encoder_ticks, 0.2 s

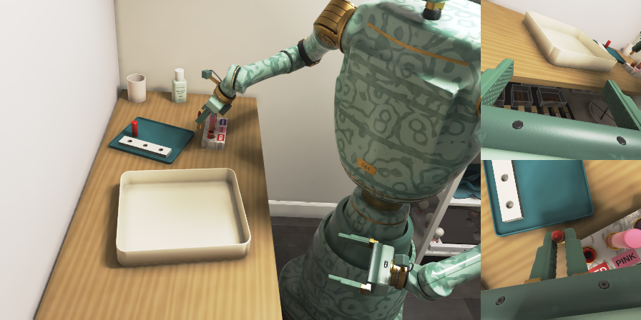R joints -36 37 29 122 40 -84 -90, 270 -560 112, 28 -47 -84, -86 -51 0, 12. L joints -13 26 -18 100 137 -46 88, 349 104 100, 51 -86 -7, -84 -51 19, 110. Torso joints 296. Camera 1052 468 904, -56 -58 -59, -76 64 9
1638,2473,2373,3441,2505,1087,1022,12,1902,2349,1844,3187,3601,1522,3048,110,296

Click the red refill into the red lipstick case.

1562,2408,2385,3519,2458,1087,1042,10,1902,2349,1843,3188,3601,1523,3048,110,296
